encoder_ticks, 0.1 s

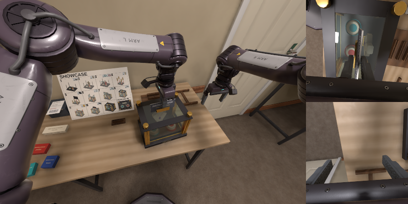R joints 110 27 -136 56 -68 34 105, 629 -322 161, 0 0 -100, -25 97 0, 110. L joints 121 -1 -119 76 -70 37 96, 523 -27 236, 0 1 -100, 94 35 0, 16. Torso joints 749. Base. Head 3 46. Camera 138 2 642, 69 4 -72, 5 -100 0
3297,2350,506,2688,1271,2439,3240,110,3422,2035,697,2907,1255,2464,3137,16,749,0,0,2048,2082,2567

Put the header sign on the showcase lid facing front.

3298,2351,506,2689,1271,2439,3241,110,3449,2040,704,2902,1233,2489,3119,16,750,0,0,2048,2083,2567
